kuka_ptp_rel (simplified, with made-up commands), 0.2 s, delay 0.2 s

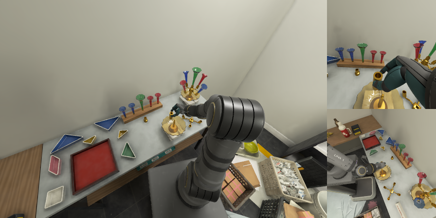R joints 24 9 -1 135 -91 -42 99, 457 20 207, 8 59 -81, 99 -10 3, 9, tips 13 23 104, 13 53 105, 6 38 53. Torso joints 580. Camera 37 181 769, 63 -16 -76, -21 -98 3

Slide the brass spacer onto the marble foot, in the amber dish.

PTP_REL {A1 0.14, A2 0.02, A3 -0.14, A4 0.09, A5 -0.05, A6 -0.17, A7 -0.22}
GRIP(0.0)
